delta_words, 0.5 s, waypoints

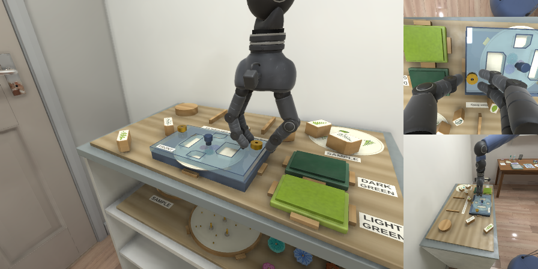R 113 202 390, 0 100 0, -82 0 58, 31, tips 0 -28 177, 15 26 178, -15 26 178. Camera 276, -2 43 90, 100 5 0

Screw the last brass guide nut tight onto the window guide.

R left 1 away 3 ccw 57t500500500i500500500m500500500
